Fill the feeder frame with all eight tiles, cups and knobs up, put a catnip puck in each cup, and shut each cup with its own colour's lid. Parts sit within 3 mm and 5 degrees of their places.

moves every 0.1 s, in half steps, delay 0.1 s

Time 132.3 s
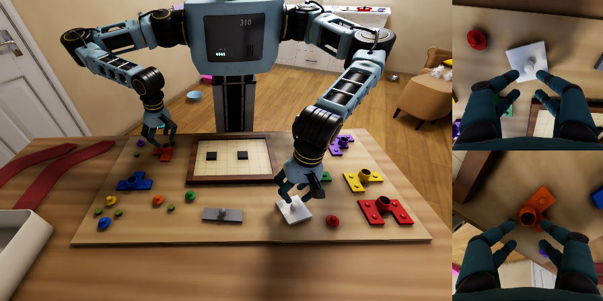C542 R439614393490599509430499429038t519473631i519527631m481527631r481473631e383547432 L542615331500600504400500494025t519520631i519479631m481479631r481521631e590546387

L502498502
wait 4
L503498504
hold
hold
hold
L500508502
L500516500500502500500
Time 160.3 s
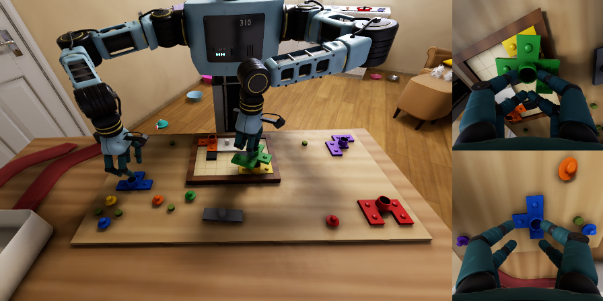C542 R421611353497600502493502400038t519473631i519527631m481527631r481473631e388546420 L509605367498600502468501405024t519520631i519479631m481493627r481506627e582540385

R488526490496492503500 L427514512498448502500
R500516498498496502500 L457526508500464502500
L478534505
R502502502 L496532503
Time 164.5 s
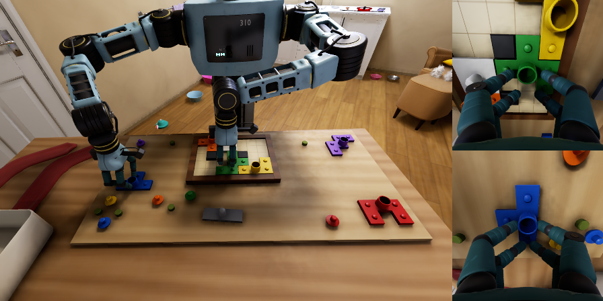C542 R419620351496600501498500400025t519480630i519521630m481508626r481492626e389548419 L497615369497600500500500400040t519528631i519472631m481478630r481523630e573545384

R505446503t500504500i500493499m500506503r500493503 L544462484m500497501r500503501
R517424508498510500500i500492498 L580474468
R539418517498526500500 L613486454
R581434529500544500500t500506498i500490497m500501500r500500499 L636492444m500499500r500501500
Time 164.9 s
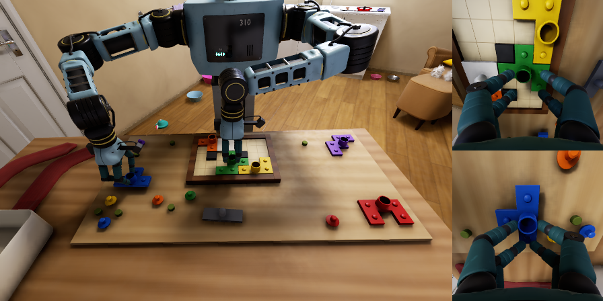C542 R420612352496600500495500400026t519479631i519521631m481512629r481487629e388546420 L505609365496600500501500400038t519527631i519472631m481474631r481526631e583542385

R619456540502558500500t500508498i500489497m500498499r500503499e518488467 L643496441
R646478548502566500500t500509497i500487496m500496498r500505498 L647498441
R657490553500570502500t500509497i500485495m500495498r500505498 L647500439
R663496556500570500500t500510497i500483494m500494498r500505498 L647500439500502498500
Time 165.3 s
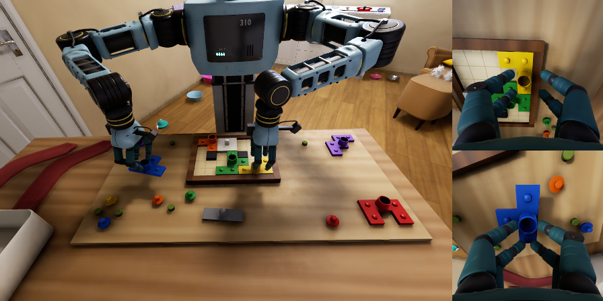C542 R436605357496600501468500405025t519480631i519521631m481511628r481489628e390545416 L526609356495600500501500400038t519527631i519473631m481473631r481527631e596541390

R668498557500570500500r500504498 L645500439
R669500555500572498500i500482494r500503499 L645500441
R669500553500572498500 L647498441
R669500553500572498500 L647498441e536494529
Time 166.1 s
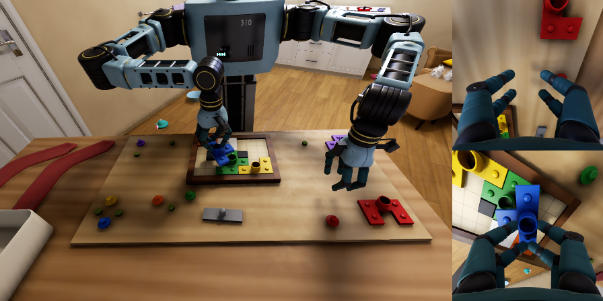C542 R495604375497600504407499463024t519480631i519521631m481507627r481493626e424551389 L577609335495600501500501400038t519527631i519473631m481473631r481527631e614541402

R629502538500554498500 L603510457
R601504530500542498500 L574518469
R574508524500532498500 L548526479
R544514514500520498500 L523526489498502498500
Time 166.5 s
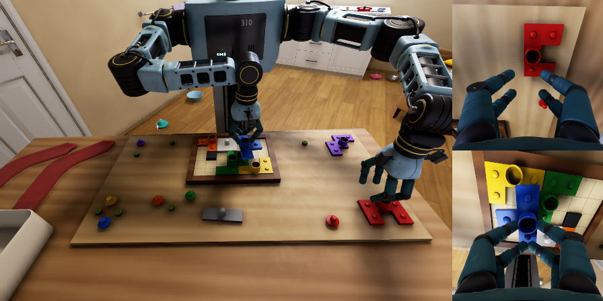C542 R516605381498600504400498493024t519480631i519521631m481507627r481493626e441553385 L595611328495600501500501400038t519527631i519473631m481473631r481527631e613543401

R523516509500512498500 L509522495
R509512505498506498500t500509497i500486495m500501500r500499500 L502514500
Rt500505498i500491497m500505502r500495502
Rt500504499i500492498m500507503r500493503
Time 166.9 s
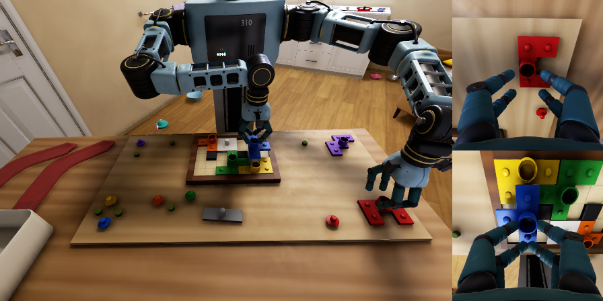C542 R520607382499600504400499500024t519480631i519521631m481507627r481493627e444554385 L597615326495600500499500400038t519527631i519473631m481473631r481527631e612545401

Rm500505502
Rr500497501
hold
hold
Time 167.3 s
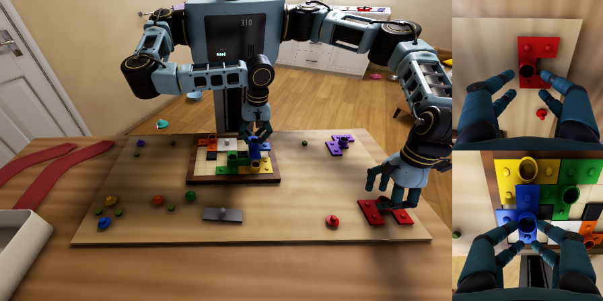C542 R520607382499600504400499501025t519479631i519521631m481513629r481487629e444554385 L597615326496600500499500400038t519527631i519473631m481473631r481527631e612545401

L496498503
R494500501 L494496503
L492496503
hold
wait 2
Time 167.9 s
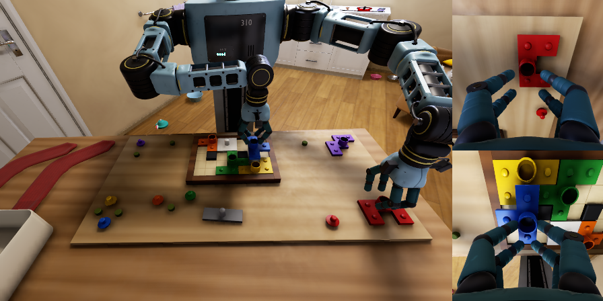C542 R520608382499600504400499501025t519479631i519521631m481513629r481487629e444554385 L596615326496600500499500400038t519527631i519473631m481473631r481527631e612545401

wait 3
R499508504 L498506502
R501518504 L501516504
R501528504 L501522504
R499532504 L501522504
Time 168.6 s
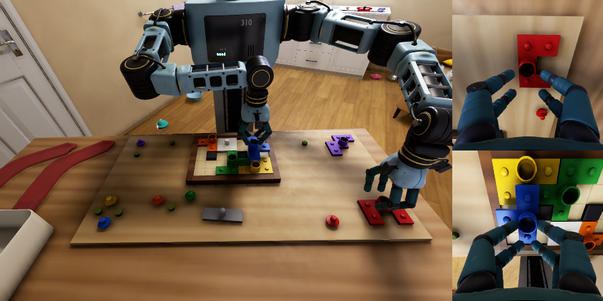C542 R520609383499600504400499501025t519479631i519521631m481513629r481487629e444555386 L596616327496600500499500400038t519527631i519473631m481473631r481527631e612545401

R499532504498500498500 L498518502
R498528502 L498512502
R498524500 L496506503
R498518500
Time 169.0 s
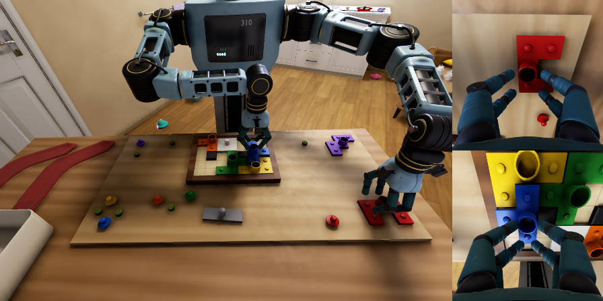C542 R520615383499600503400499501025t519479631i519521631m481513629r481487629e444557386 L597620327496600500499500400038t519527631i519473631m481473631r481527631e611547400

R498510500
L498498502
hold
hold
Rt500503499i500496499 Lt500488500i500512500m500512500r500488500
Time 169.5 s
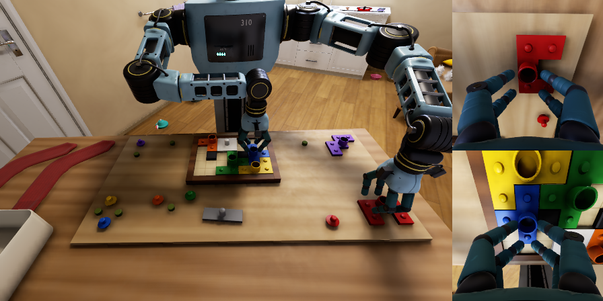C542 R520616382499600503400499501025t519479631i519521631m481513629r481487629e444558386 L597620327496600500499500400038t519527631i519473631m481473631r481527631e611547400

Rt501500500i500499500
Rt500498500i500502500m500502500r500498500 Lt500499499i500504499m500504499r500497499
Rt500496500i500504500m500505500r500495500 L498498502500502498500t500497498i500508497m500505498r500495498
R498502502500498500500t500495500i500505500m500505500r500495500 Lt500493497i500514495m500510496r500491496
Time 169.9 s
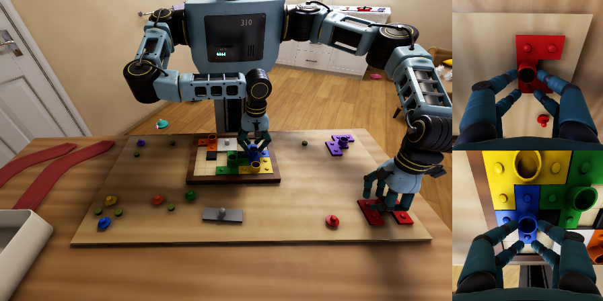C542 R520617382499600503400499501029t519478631i519522631m481514629r481486629e444558386 L596620327496600500499500400028t519522631i519478632m481482631r481519631e611547400

R498498502t500497500i500503500m500506501r500494501 L498498502500502500500t500490497i500516494m500513495r500487495
R498480502500500500500t500499500i500501500m500506501r500494501 L499496504500502500500t500490497i500514495
R496460499m500506502r500494502 L499492504t500488497i500516495m500507498r500493498
R487454480m500505501 L498470502500500500500t500490497i500514496m500501500r500499500
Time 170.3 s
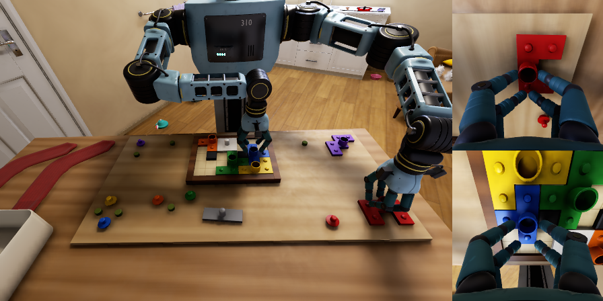C542 R520616382499600503400499500036t519474631i519526631m481520630r481480630e444558386 L597620327496600500498500400025t519521630i519480631m481493627r481508626e611547400

R473460453r500497501 L497446505500496500500t500494499i500509498m500496502r500504502
R453474414 L482424515t500495499i500508497m500494502r500506502
R439486383502498500500 L462418532i500510497m500496502r500504502
R428494363m500501500r500499500 L431432558t500493498i500511496m500499500r500501500
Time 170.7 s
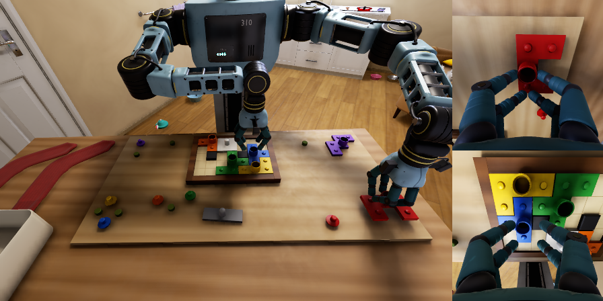C542 R516609373499600503400499500036t519474631i519526631m481525631r481476631e440553386 L595612328496600500499500400025t519521631i519479631m481490628r481511628e614543402

R425496355500496498500 L405454582t500492498i500513496m500503499r500497499
R425498355 L385478601t500491497i500514495m500504498r500495498e528486526
R426500359498496498500 L376492608t500490497i500516495m500505498r500495498e515490518
R433504372 L373498613t500489496i500517494m500505498r500495498e505492505
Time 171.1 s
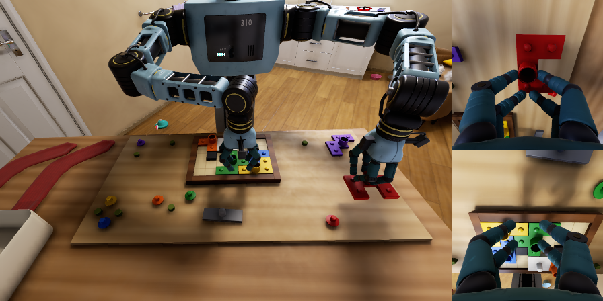C542 R504609349500600505400500498036t519474631i519526631m481525631r481475631e438551385 L580604340497600499499499400025t519520631i519479631m481492627r481509627e619539408

R442510389498498500500 L373500613
R456518417 L373500613
R468526444 L373498613
R482530470496498501500 L373498613
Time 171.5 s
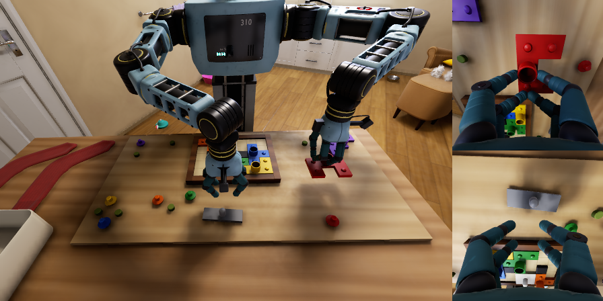C542 R495611331500600505400500497036t519474631i519526631m481525631r481475631e444551385 L559604358497600499499499400024t519520630i519480631m481493627r481507627e618539407

R490526485 L371498613
R497518496 L371500613e438498444
R498508500 L372500611e425496438
L380500608
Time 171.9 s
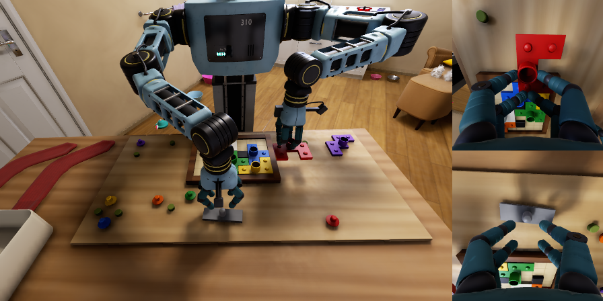C542 R493615327500600504400500497036t519474631i519526631m481525631r481475631e445552385 L538604376497600499499499400024t519520630i519480631m481493627r481507627e610539399

L389502601
L405506586
L423514569
L450526545
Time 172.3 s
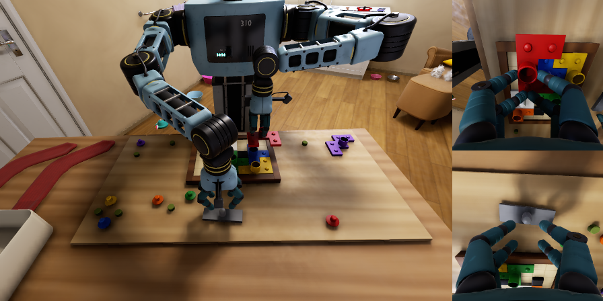C542 R493615327500600504400500496036t519474631i519526631m481525631r481475631e445552385 L522605390497600500499500400024t519520630i519480631m481493627r481507627e599539391

L473536526
L490534512
L497528505
L498516502
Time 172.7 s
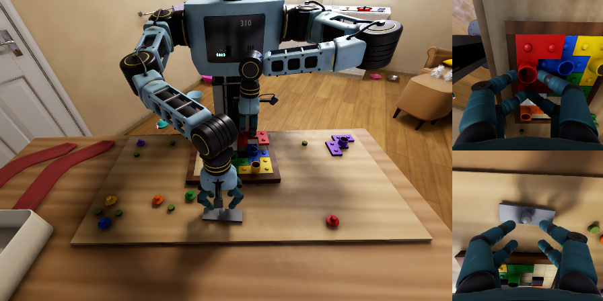C542 R493615327500600504400500496036t519474631i519526631m481525631r481475631e445552385 L515610395496600500499500400024t519520630i519479631m481493627r481507627e592542388

L500508502
hold
hold
hold
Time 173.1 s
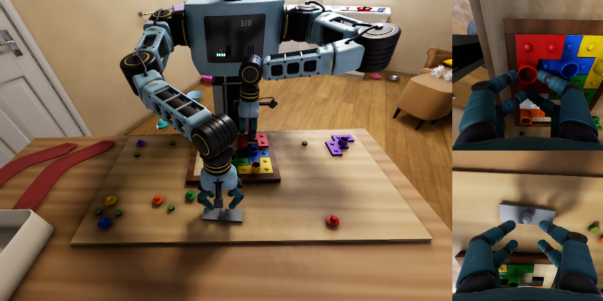C542 R493615327500600504400500497036t519474631i519526631m481525631r481475631e445552385 L515612395496600500499500400024t519520630i519480631m481493627r481507627e592543388

hold
hold
hold
R501498504 L500500502
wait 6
R500508502t500502500i500497500m500498500r500502500 L500504502
R500518502t500505499i500492498m500493499r500508498 L498508502
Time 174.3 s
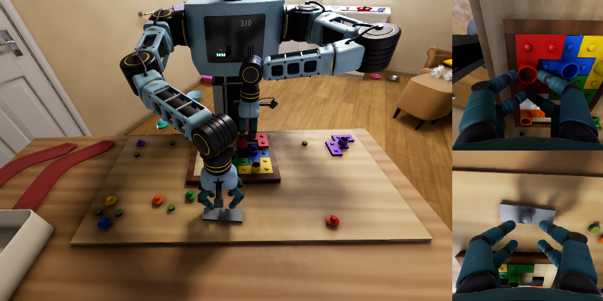C542 R494615328500600504400500497036t519474631i519526631m481525631r481475631e445552385 L515612395496600500499500400024t519520630i519480631m481493627r481507627e592543388

R501524504t500502500i500498500m500499500r500502500 L498516502
R499526504t500505499i500492498m500493498r500508498 L498520502
R499520504t500502501i500500501m500499501r500500501 L500520502
R498514502t500503499i500495499m500495499r500505499 L500518502
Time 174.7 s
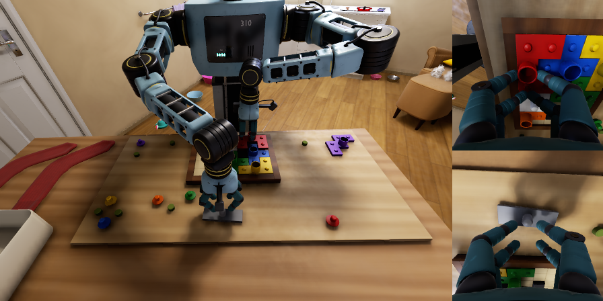C542 R494619328500600504400500497024t519479631i519519630m481520630r481481630e446554385 L515615395496600501499501400024t519520630i519480631m481493627r481507627e592545388

R500508502t500500501i500502501m500501501r500498501 L500512502
hold
hold
hold
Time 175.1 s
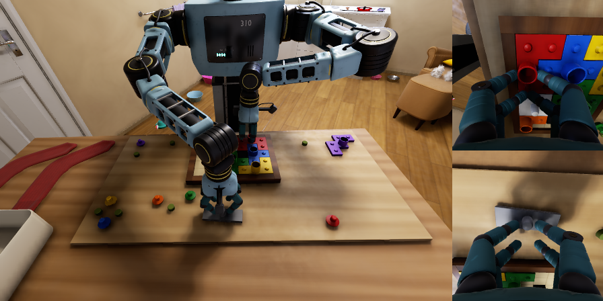C542 R494621328500600504400500497025t519479632i519520631m481520631r481480631e446555385 L515617395496600500499500400024t519520630i519480631m481493627r481507627e591546388

Rt500506499i500495500m500496500r500504500 Lt500492498i500513496m500502499r500498499
R500498502500502500500 Lt500497500i500505499m500501500r500499500
Rt500506500i500495500m500495500r500505500 Lt500501500i500499500m500499500r500501500
Rt500504500i500495500m500496500r500504500 Lt500503500i500497500m500497500r500503500
R498498502500502500500t500501500i500499500m500498500r500502500 L500502502500498500500t500504500i500496500m500495500r500505500
